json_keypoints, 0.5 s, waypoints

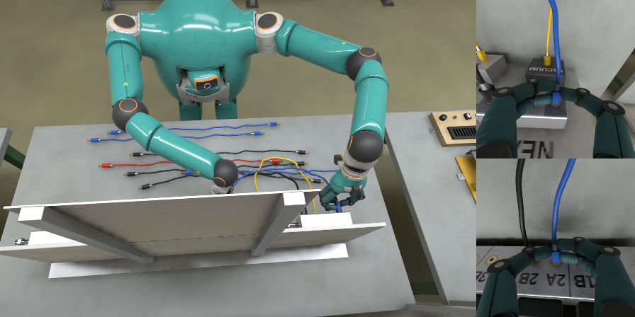R 626 42 61, 31 -9 -95, 2 100 -9, 8, tips 0 -14 130, 12 9 131, -12 14 132. L 628 376 186, 29 1 -96, -2 100 0, 8, tips 0 15 130, 12 -8 131, -12 -13 132. Base. Camera 825 58 931, -43 6 -90, 7 100 3
{"right": {"points": [588.2, 52.8, 174.6, 625.3, 28.5, 62.3, 625.8, 56.3, 59.9], "thumb": [0.0, -13.9, 130.3], "index": [11.5, 8.7, 130.8], "middle": [-11.5, 13.6, 131.9]}, "left": {"points": [593.0, 375.0, 300.8, 627.6, 389.9, 186.0, 628.2, 362.0, 186.0], "thumb": [0.0, 14.8, 130.1], "index": [11.5, -7.8, 131.1], "middle": [-11.5, -12.8, 131.6]}, "base": [0.0, 0.0, 0.000]}

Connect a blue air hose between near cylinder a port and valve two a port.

{"right": {"points": [599.3, 52.4, 174.5, 636.7, 32.0, 61.8, 637.0, 51.9, 60.1], "thumb": [0.0, 6.1, 115.3], "index": [11.5, -6.7, 120.9], "middle": [-11.5, -4.9, 120.8]}, "left": {"points": [604.3, 374.2, 300.8, 639.3, 385.1, 186.1, 639.7, 365.1, 186.1], "thumb": [0.0, -4.7, 116.6], "index": [11.5, 8.2, 120.1], "middle": [-11.5, 6.2, 120.7]}, "base": [-0.2, 0.0, 0.000]}
